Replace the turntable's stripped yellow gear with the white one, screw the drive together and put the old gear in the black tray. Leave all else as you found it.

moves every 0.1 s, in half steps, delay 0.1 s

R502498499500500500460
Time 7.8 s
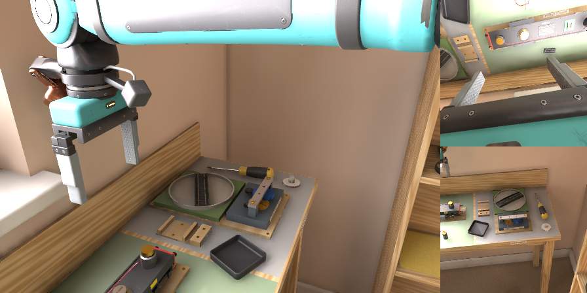C524 R459562357500600500464500407110

R509500505500510500460
R518504514500524500460
R539512530500552500460
R558520548500580500465
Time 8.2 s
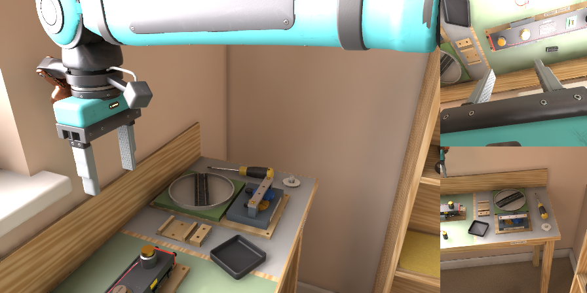C524 R461563359500600500453500412049

R577528563500606500500
R586532574500620500500
R592534578500628500500
R592534578502630499500
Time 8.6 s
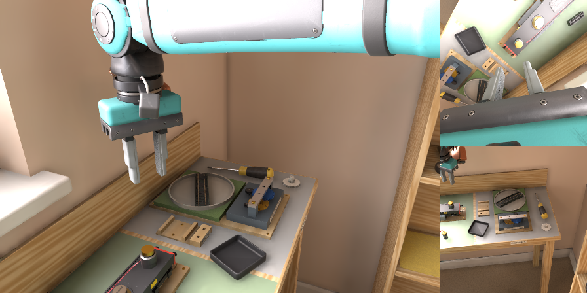C524 R475568371499600499408499460034

R592534578502630499500
R592534578501630497500
R593536580499632498500
R593536580499632498500
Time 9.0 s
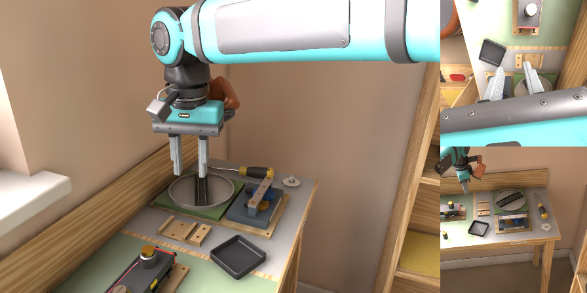C524 R490574385499600499407500536034

R591536579502630499500
R589536575502630499500
R579540569501630497500
R568546559499632498500
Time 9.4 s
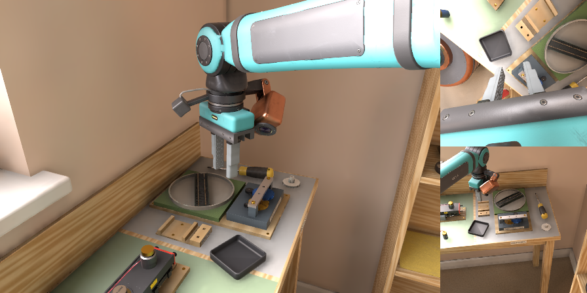C524 R506582400499600500467500594034

R555552547499632498500
R546556536501630497500
R539556530502628499500
R535554528500624500500
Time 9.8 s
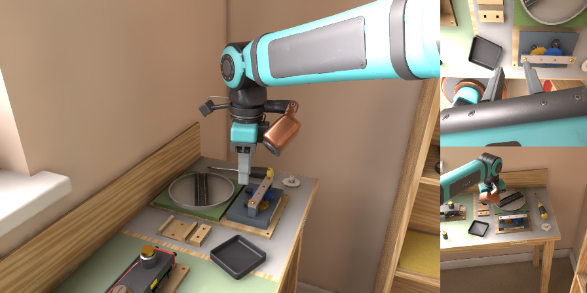C524 R513591406500600500534500594034

R531546523500606500500
R524534517500580500500
R513520509500550500500
hold
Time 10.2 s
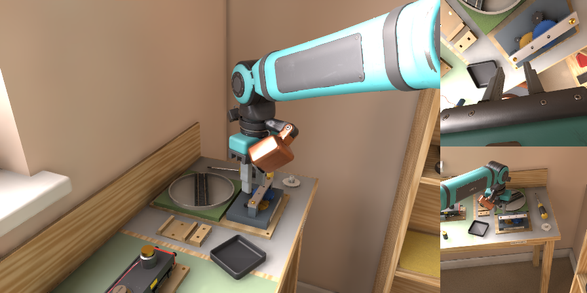C524 R517598410499600500576500564034

hold
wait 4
R503496496
R502494495
hold
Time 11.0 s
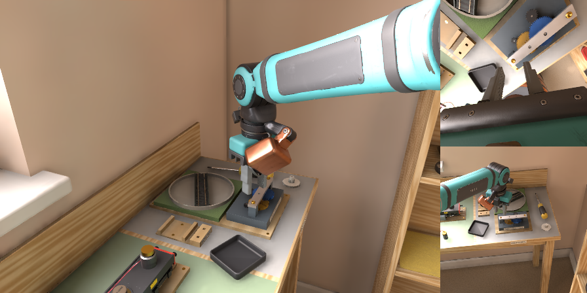C524 R518598410499600500579500562034

hold
hold
R502498499500500500482
R502502499
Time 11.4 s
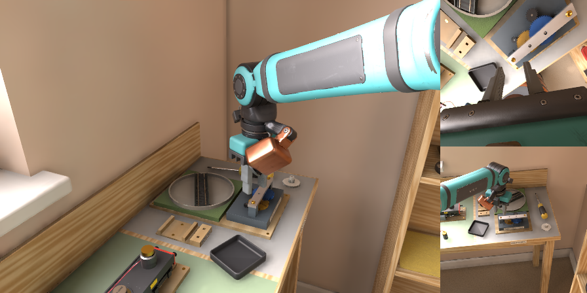C524 R518598409499600500579500562033

R501508497
R499518498
R499526498
R500530500
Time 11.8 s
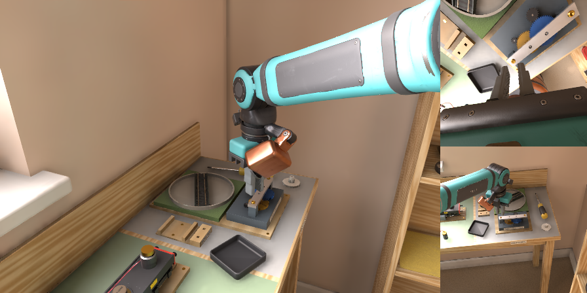C524 R517602410499600500579500562016

R500530500
R499526498
R499520498
R501512497
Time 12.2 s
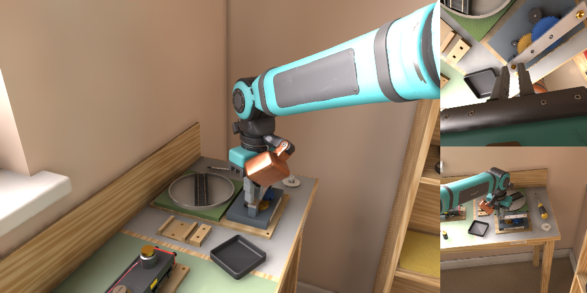C524 R517606410499600500579500562016

hold
hold
hold
R499498498502500499484
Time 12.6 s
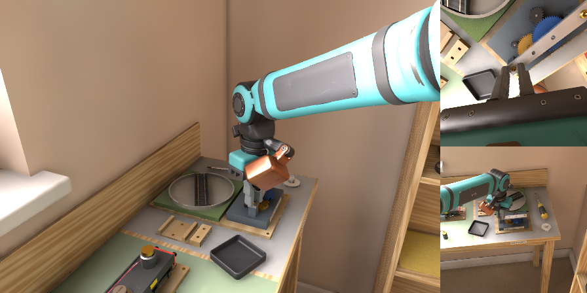C524 R517607410499600500579500562016

hold
hold
hold
R501498497500496500500
R501498497500474500500
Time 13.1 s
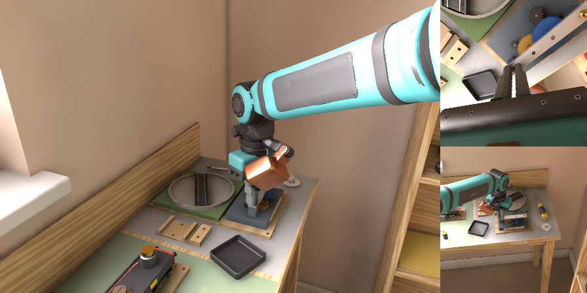C524 R517607410500600501579500562008

R501498497500444500500
R501498497500408500500
R499498498500382500500
R499498498500366500500
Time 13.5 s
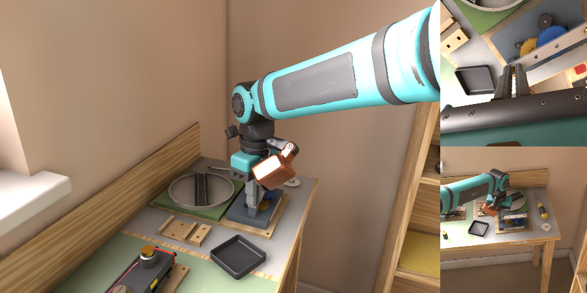C524 R517607410500600500552500585008

R499498498500362500500
R501498497502360499500
R501498497502360499500
R501496497502358499500
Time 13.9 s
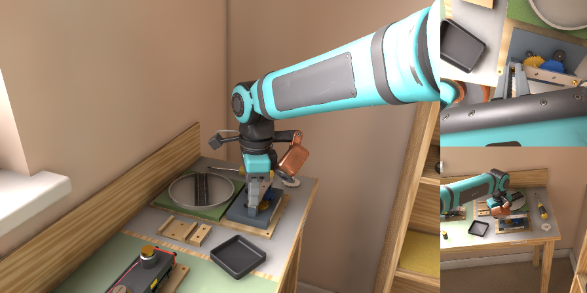C524 R517607410500600500464500593008

R501496497500358500500
R501496497500360500500
R501496497500360500500
R502496499501360502500
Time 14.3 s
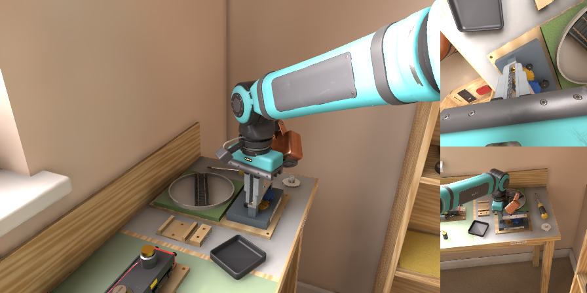C524 R517607410500600500411500545008

R502496499501360502500
R502496499501360502500
R501496497503360501500
R501496497503360501500
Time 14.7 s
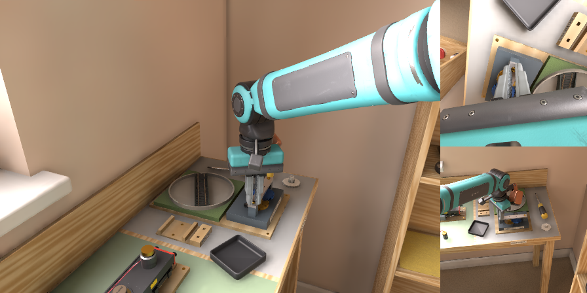C524 R517607410500600500406500465008

R499496498500360500500
R499496498500360500500
R501496497500360500500
R501496497501360502500
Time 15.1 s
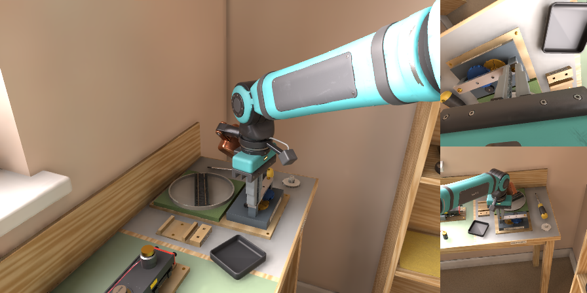C524 R517607410500600500463500407008

R501496497500360500500
R501496497500358500500
R501496497500358500500
R501496497500360500500
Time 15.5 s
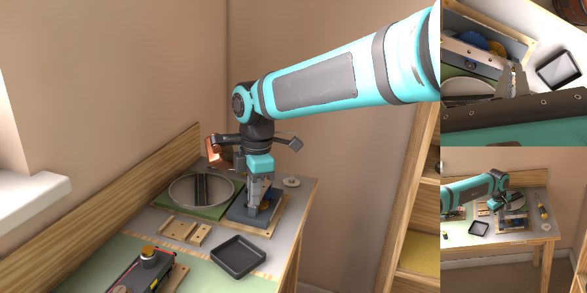C524 R517607410500600501543501410008

R501496497500360500500
R501496497499360498500
R501496497499362498500
R501496497499378498500
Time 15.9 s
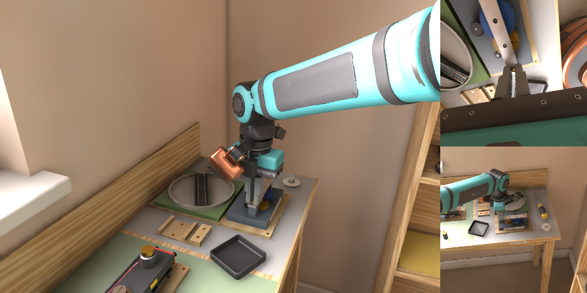C524 R517607410500600501596501471008

R501498497500406500510
R501498497500464500507
R501498497500526500500
R501496497499582498500
